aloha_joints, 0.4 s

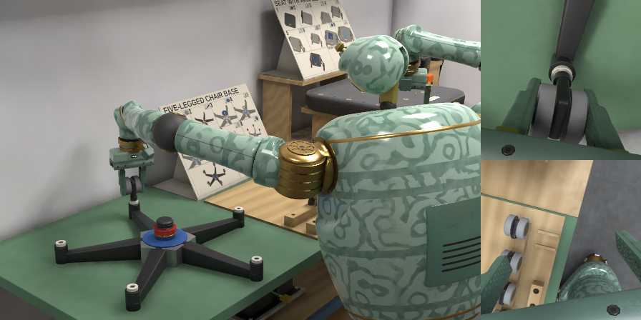R joints 157 61 -113 115 149 -124 132, 477 -329 274, 18 -15 -97, -64 -77 0, 110. L joints 118 40 -118 47 138 -94 32, 677 431 83, 5 1 -100, 1 100 1, 42. Torso joints 172. Base. Camera -994 944 758, 84 -43 -32, -45 -89 0
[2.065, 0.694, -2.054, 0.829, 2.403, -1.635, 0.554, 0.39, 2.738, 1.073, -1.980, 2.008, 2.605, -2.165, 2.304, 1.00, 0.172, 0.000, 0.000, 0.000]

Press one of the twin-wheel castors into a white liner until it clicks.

[2.068, 0.686, -2.066, 0.816, 2.416, -1.636, 0.546, 0.30, 2.730, 1.075, -1.980, 2.010, 2.597, -2.160, 2.301, 1.00, 0.174, 0.000, 0.000, 0.000]
